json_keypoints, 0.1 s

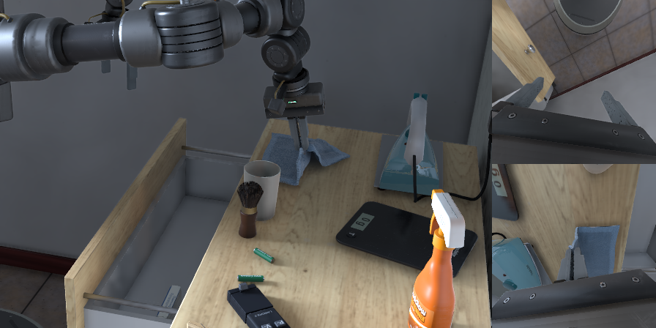R 574 -529 931, 23 -6 -97, -67 72 -21, 3. L 457 -9 917, 0 0 -100, 0 100 0, 110. Camera -421 -1598 1632, 56 69 -46, 80 -60 5
{"right": {"points": [545.7, -521.5, 1047.6, 581.7, -536.9, 933.5, 566.1, -520.2, 928.8]}, "left": {"points": [457.4, -9.4, 1037.1, 457.2, 55.7, 917.2, 457.3, -74.3, 917.0]}}

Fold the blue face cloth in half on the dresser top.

{"right": {"points": [524.9, -486.1, 1037.5, 562.9, -512.1, 926.0, 546.4, -497.0, 919.3]}, "left": {"points": [457.1, -9.1, 1037.1, 457.1, 55.9, 917.1, 457.1, -74.1, 917.1]}}
